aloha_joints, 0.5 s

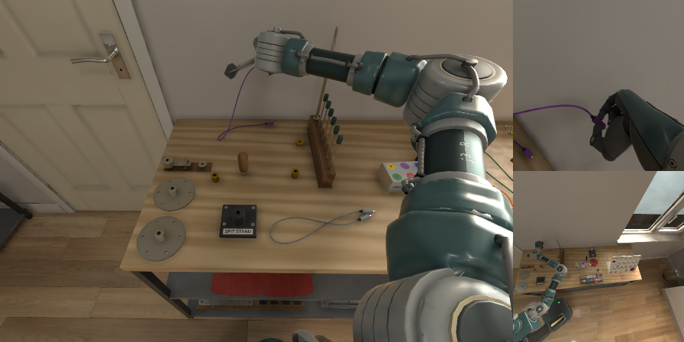R joints 99 60 -101 87 28 -59 57, 705 -430 270, 34 -48 -81, 87 -17 47, 2, tips 18 34 106, 19 57 107, 6 45 63, -10 43 56, -22 42 51. Torso joints 636. Base. Camera 121 -45 594, 56 -33 -76, -51 -86 0
[1.723, 1.052, -1.755, 1.519, 0.481, -1.030, 1.003, 0.02, 0.018, 0.034, 0.106, 0.019, 0.057, 0.107, 0.006, 0.045, 0.063, -0.010, 0.043, 0.056, -0.022, 0.042, 0.051, 0.636, 0.000, 0.000, 0.000]

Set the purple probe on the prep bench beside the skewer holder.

[1.796, 1.096, -1.735, 1.587, 0.392, -1.036, 1.010, 0.00, 0.018, 0.040, 0.104, 0.020, 0.051, 0.104, 0.006, 0.045, 0.063, -0.010, 0.044, 0.055, -0.021, 0.041, 0.051, 0.637, 0.000, 0.000, 0.000]
